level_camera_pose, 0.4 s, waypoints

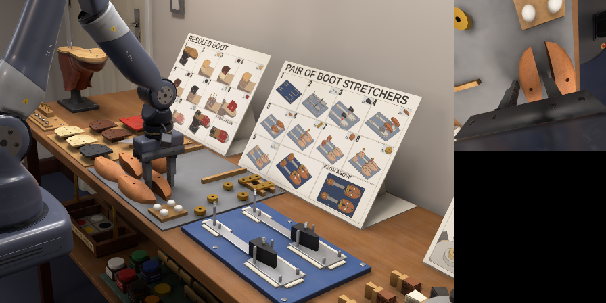R -150 561 1237, 0 100 0, -81 0 -58, 49. Base. Camera 577, 1 36 93, 100 -2 0
R463640559500600500419500442049 B500500500

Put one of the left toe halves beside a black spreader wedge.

R462640559500600500419500442009
